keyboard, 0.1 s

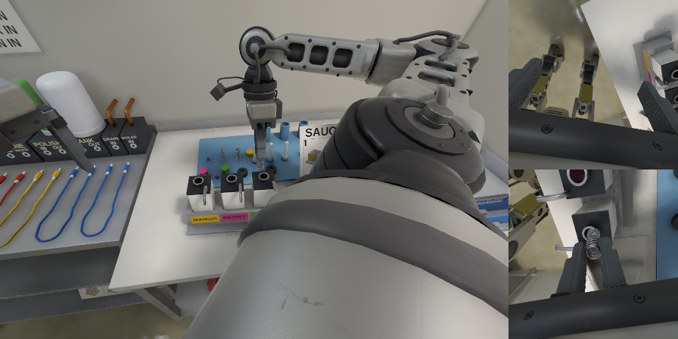R 14 320 373, 3 97 -25, -13 25 96, 17. L -272 206 162, 0 100 0, 49 0 87, 110. Base. Head -61 46. Camera 541, 0 72 70, 100 0 0

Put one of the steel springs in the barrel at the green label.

R> x7
